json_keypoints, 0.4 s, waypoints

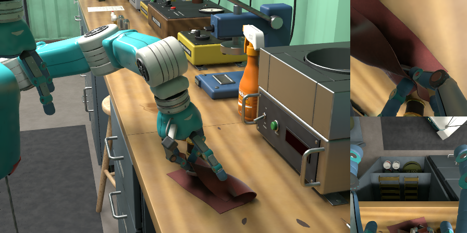R 455 -65 1086, 0 0 -100, 0 100 0, 126, tips 0 -73 123, 72 0 123, 0 72 123, -72 0 123. L 640 165 921, 11 25 -96, -38 -88 -28, 0, tips 0 10 125, 97 0 107, 0 -1 118, -48 0 123. Camera 1034 -528 1345, -48 79 -38, 85 52 -1
{"right": {"points": [455.0, -65.0, 1206.1, 455.1, -137.9, 1086.0, 455.0, 8.2, 1086.2], "thumb": [0.0, -72.5, 123.2], "index": [72.4, 0.0, 123.3], "middle": [0.0, 72.4, 123.3], "ring": [-72.4, 0.0, 123.3]}, "left": {"points": [626.8, 134.2, 1036.2, 636.7, 155.9, 918.2, 644.2, 173.5, 923.8], "thumb": [0.0, 10.1, 124.6], "index": [96.8, 0.0, 107.4], "middle": [0.0, -1.4, 117.8], "ring": [-47.7, 0.0, 123.1]}}

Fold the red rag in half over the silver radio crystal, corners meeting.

{"right": {"points": [455.6, -64.8, 1206.2, 455.6, -137.8, 1086.1, 455.5, 8.3, 1086.2]}, "left": {"points": [622.5, 124.0, 1024.7, 633.3, 145.6, 906.8, 640.8, 163.3, 912.4], "thumb": [0.0, 3.7, 121.5], "index": [98.3, 0.0, 105.9], "middle": [0.0, 2.1, 116.5], "ring": [-47.8, 0.0, 123.0]}}
